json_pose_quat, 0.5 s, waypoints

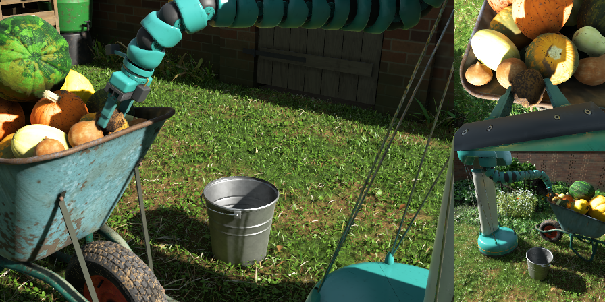R 600 454 735, 42 23 -88, 27 -95 -12, 60. Camera -303 1244 1132, 55 -75 -37, -81 -59 1
{"arm": {"position": [0.600, 0.454, 0.735], "rotation": [0.092, -0.961, -0.119, -0.231], "gripper": 0.060}}

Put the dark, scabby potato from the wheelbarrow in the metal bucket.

{"arm": {"position": [0.603, 0.404, 0.797], "rotation": [0.088, -0.965, -0.120, -0.218], "gripper": 0.056}}
